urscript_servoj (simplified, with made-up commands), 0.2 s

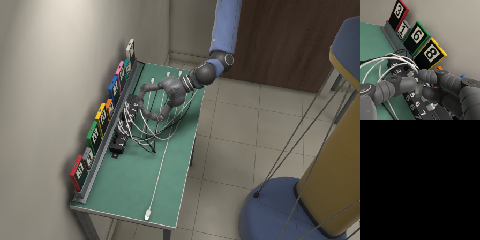R joints 16 66 -72 117 48 -42 106, 667 -426 936, 90 -11 -42, 15 -83 53, 4, tips 0 -16 159, 15 6 160, -15 14 161. Torso joints 929. Base. Camera 896 324 1889, -28 -54 -79, -91 41 4
servoj([0.2736, 1.1453, -1.2628, 2.0360, 0.8316, -0.7282, 1.8530])
rq_move(249)
set_thumb([0.000, -0.016, 0.159])
set_index([0.015, 0.006, 0.160])
set_middle([-0.015, 0.014, 0.161])
set_torso([0.929])
set_base([0.000, 0.000, 0.0000])

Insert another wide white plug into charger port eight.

servoj([0.2120, 1.1316, -1.2501, 1.9879, 0.9902, -0.6767, 2.0689])
rq_move(255)
set_thumb([0.000, -0.010, 0.156])
set_index([0.015, 0.001, 0.157])
set_middle([-0.015, 0.009, 0.158])
set_base([0.000, 0.000, -0.0003])
